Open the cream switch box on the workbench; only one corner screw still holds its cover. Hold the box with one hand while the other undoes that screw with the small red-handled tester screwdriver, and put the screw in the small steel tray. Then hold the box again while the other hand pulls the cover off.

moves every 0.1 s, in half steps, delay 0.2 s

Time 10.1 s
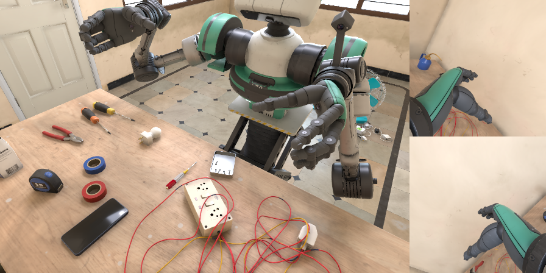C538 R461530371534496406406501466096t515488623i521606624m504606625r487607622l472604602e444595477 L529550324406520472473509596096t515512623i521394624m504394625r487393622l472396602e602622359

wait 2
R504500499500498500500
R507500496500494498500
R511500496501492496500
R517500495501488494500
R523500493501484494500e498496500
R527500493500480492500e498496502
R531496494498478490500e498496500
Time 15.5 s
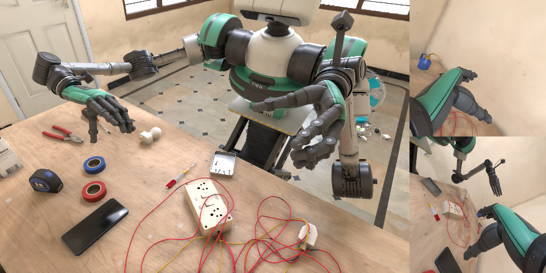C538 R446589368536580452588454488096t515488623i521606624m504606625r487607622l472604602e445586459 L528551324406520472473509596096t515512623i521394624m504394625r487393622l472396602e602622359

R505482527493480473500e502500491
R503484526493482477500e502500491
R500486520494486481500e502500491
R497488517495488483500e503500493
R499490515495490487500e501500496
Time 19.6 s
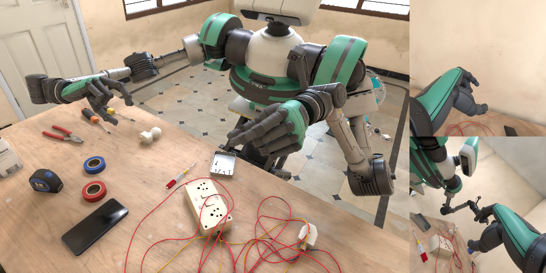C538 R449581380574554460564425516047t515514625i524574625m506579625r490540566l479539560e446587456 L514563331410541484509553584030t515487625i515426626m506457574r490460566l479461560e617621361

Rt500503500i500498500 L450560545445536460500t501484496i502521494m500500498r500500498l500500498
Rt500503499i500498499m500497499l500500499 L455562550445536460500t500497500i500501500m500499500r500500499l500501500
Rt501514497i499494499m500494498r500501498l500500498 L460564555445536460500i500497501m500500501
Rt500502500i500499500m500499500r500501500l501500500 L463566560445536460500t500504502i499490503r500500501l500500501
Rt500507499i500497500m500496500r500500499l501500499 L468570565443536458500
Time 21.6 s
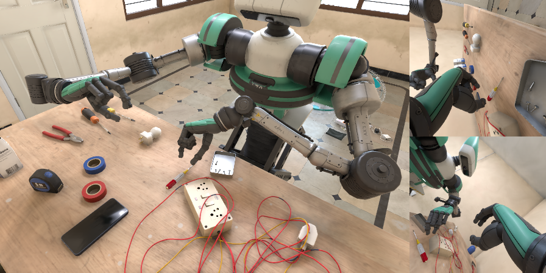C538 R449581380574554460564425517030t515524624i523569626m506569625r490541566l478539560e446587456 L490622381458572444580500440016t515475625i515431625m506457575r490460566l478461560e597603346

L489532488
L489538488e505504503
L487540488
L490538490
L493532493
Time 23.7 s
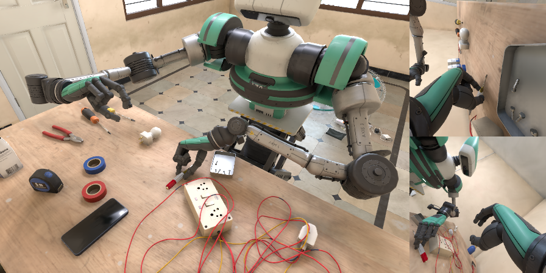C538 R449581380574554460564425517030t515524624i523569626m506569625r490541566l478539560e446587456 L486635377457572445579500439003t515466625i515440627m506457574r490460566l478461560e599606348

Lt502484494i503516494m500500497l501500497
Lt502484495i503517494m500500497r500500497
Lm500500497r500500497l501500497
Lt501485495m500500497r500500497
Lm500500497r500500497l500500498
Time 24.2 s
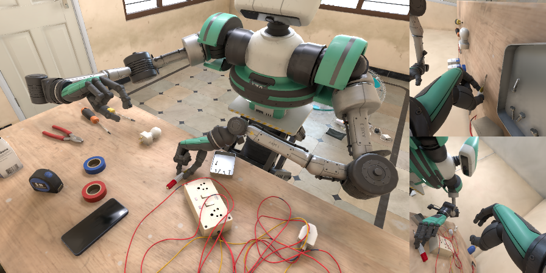C538 R449581380574554460564425517030t515524624i523569626m506569625r490541566l478539560e446587456 L486635377457572445579500439001t515465624i516441626m506456571r490460562l479461556e599606348

Lm500500497r500500497l500500498
hold
Lm500500497r499499498l500499498
hold
hold
L502498500t502485495m500499498r500499499l500499499
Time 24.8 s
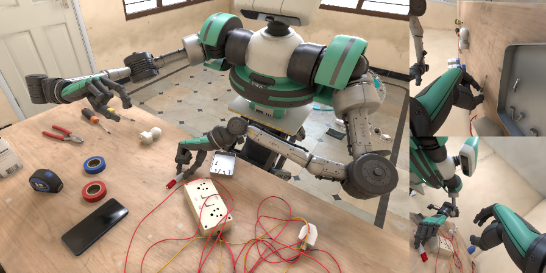C538 R449581380574554460564425517030t515524624i523569626m506569625r490541566l478539560e446587456 L486635377457572445579500439001t515465624i516441626m506456565r490459557l479460552e599606348

L502492500
L500478498500502500500
L500462498498506500500t501490497i501512496r500498499l500499499
L501450494494516499500t501494498i500507497
L500442490490528500500
L498440482486542501500t501492498i501508498l500500501
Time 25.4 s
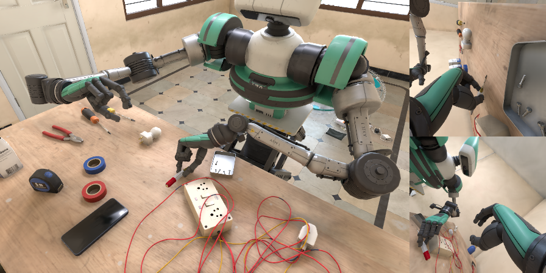C538 R449581380574554460564425516030t515524624i523569626m506569625r490541566l478539560e446587456 L486631377457572445578499437002t515465624i516441626m506455563r490458556l478459551e599604346

L499444476482554503500i501508498
L500448471481560508500t502490497i502510497
L500452471480562512500t502489497i502512496
R504502499 L500458471479562518500t502486496i503515495
R507504496 L499466472480560522500t501485495i502516494
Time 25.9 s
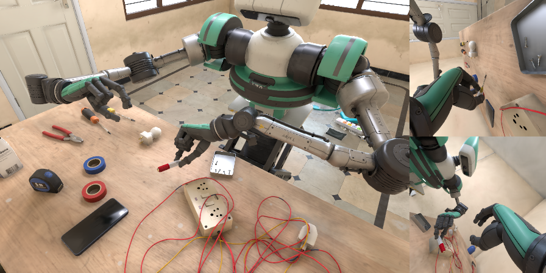C538 R449581380574554460564425516030t515524624i523569626m506569625r490541566l478539560e446587456 L486617373436563457548490413002t515466624i516441626m506455563r490457556l478458551e604589341

R515510493 L499470472479558529500t501484494i502517493
R526518487 L497476472478558533500t501486495i502515494l501500500
R535526483 L497482474478554535500t502485494
R544530477e510534498 L498486478480548532500t502485495
R546532477 L498488482483538528500t501491497i501509497
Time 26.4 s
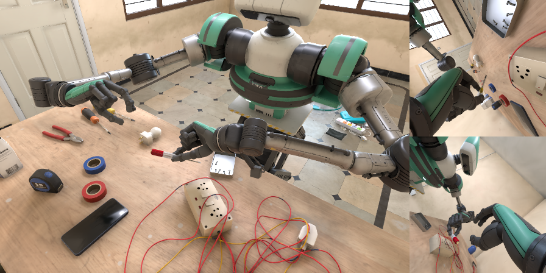C538 R452584378574554460564425516030t515524624i523569626m506570625r490541566l478539560e446588456 L484607366409541489502477403002t515465624i516442625m506455563r490457556l478458551e609589341

R543530479 L498492488487526519500t501494498i501507498
R535524483 L499494494490516512500
R526516489 L500498498t501493498
R515510493 L500500500498502502500m500500501r500500501
R506504497
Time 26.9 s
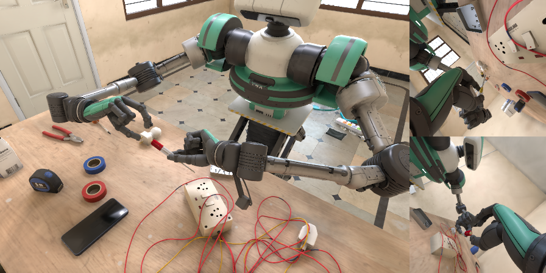C538 R463592372574554460564425516030t515524624i523569626m506570625r490541566l478539560e449596456 L484604363403520514479462410002t515466624i516441625m506455563r490457556l478458551e606595343

hold
L500498500
L500498500
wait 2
R502502500500498500500
R506504497500496498500
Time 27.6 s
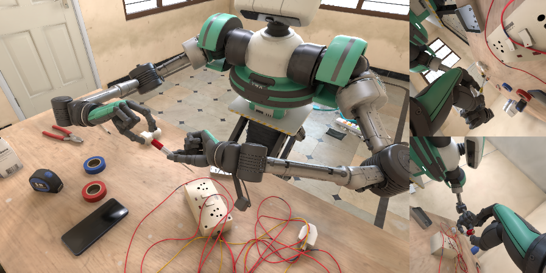C538 R464593372574554460564425516030t515524624i523569626m506570625r490541566l478539560e449597456 L484603363403520514479462410002t515466624i516441626m506455564r490457557l478458551e606595343

R511508492502496498500
R516512487502496498500
R522516486502496498500
R528518484
R530518486
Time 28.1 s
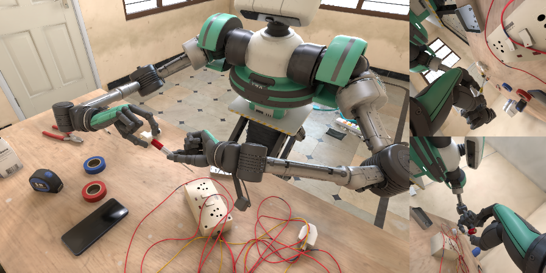C538 R467595370576553463562424518030t515524624i523569626m506570625r490541566l478539560e450597453 L483603363403520514479462410002t515466624i516441626m506455564r490457557l478458551e606595343

R528516488
R523514491
R515510495
R508504498
hold
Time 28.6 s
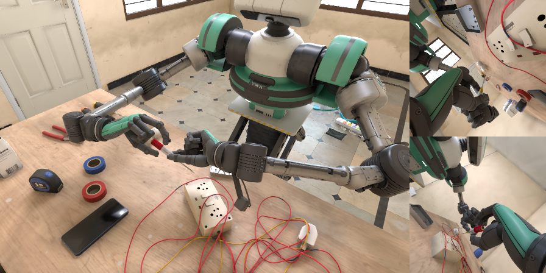C538 R474599366577553464561423518030t515524624i523569626m506570625r490541566l478539560e452600451 L483603363403520514479462410002t515466624i516441626m506455564r490457557l478458551e606595343

hold
Rt500501500i500498500m500499500
Rt500504500i500494500m500495500
hold
Rt500504500i500494500m500495500
Rt500503500i500494500m500495500
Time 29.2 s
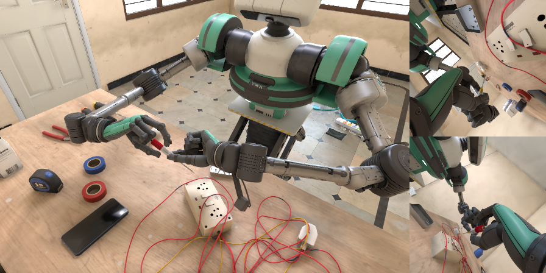C538 R474600366577553464561423518023t515527624i523564626m506566625r490541566l478539560e453601451 L483604363403520514479462410002t515466624i516441626m506455564r490457557l478458551e606595343

Rt500503500i500494499m500495500
Rt500503500i500494499m500495500
Rt500504500i500495500m500495500
Rt500504500i500496500m500495500
Rt500499500i500495500m500500499
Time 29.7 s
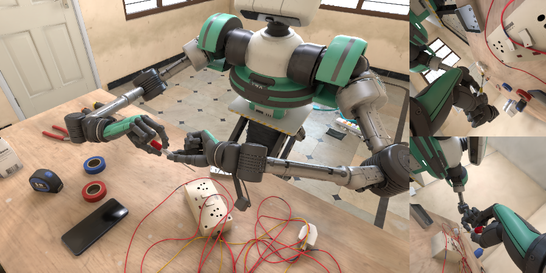C538 R474600366577553464561423518012t515531624i523556625m506559625r490541566l478539560e453601451 L483604363403520514479462410002t515466624i516441626m506455564r490457557l478458551e606595343

Rt500504499i500499499m500497498
Rt501515495i499495497m500492496r500500498l500500498
Rt502521493i498493497m500490496r500500497l501500497
Ri498493497
Rm499489495r500500497l501501497
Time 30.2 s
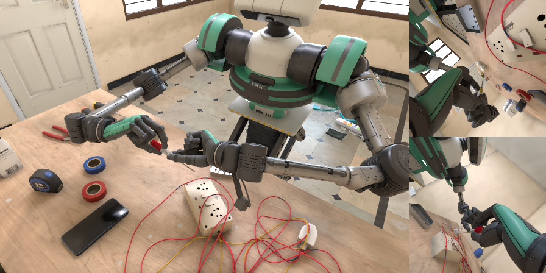C538 R474600366577553463561423518006t515534624i524552624m507558625r490541564l479539558e453601451 L483604363403520514479462410002t516466624i516441626m506455564r490457557l478458551e606595343

R500500500t501517494i498492497r500500497
Ri498493497r500500497l500500498
Rr500500497l500500498
hold
Rr500501497l500501498
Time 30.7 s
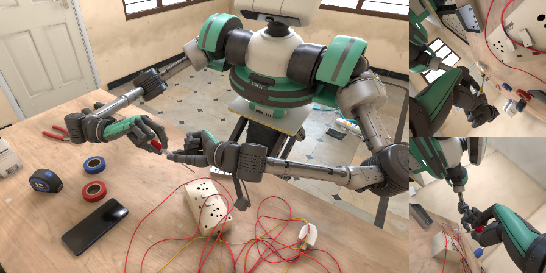C538 R474600366577553464561423518006t515534624i523552625m506558625r490540560l479540555e453601451 L483604363403520514479462410003t516466624i516441626m506455564r490457557l478458551e606595343

hold
hold
Ri499493497r499501499l501499503
hold
Rl501499503
Rl502499502
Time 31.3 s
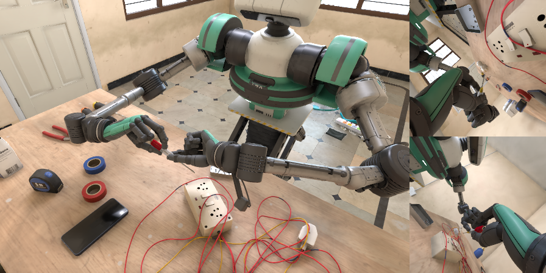C538 R474600366577553464561423518006t515534624i523552624m506558625r490542557l479540554e453601451 L483604363403520514479462410002t516466624i516441626m506455564r490457557l478458551e606595343

Rl502498502 Lt499493498
hold
hold
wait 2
Rt501509498i499497499m500494498l500499501
Rt500501500i500499500m500499500l500501500
